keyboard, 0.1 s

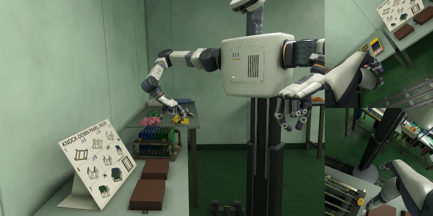R 40 266 1269, 2 99 13, 98 0 -21, 96, tips 15 -13 123, 24 105 125, 7 106 125, -10 41 66, -21 39 60. L 337 160 602, 0 100 0, 100 0 -8, 11, tips 15 -34 124, 24 -60 126, 7 -60 126, -10 -40 66, -22 -39 59. Base. Camera 1336, -1 16 99, 100 5 0

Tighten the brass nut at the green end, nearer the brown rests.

-
